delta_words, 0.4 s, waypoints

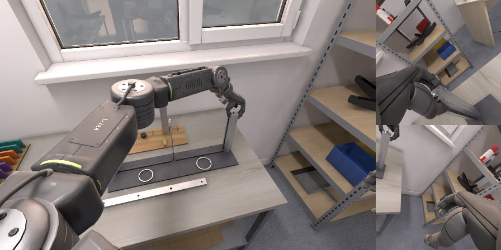R 389 368 184, -1 100 2, 45 -1 89, 46, tips 12 10 105, 20 69 106, 5 69 106, -8 34 56, -18 33 50. L 180 451 564, 0 100 0, -96 0 -27, 19, tips 12 -24 104, 21 -55 106, 6 -56 105, -9 -35 47, -18 -35 43. Base. Head 32 41. Camera 668, 0 66 75, 100 0 0

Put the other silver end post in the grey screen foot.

R right 0 open 1t500499500i500501500m500500500r500500500l500500500 L left 1 down 7 tipaway 0 open 1t500501500i500499500m500499500r500500500l500500500
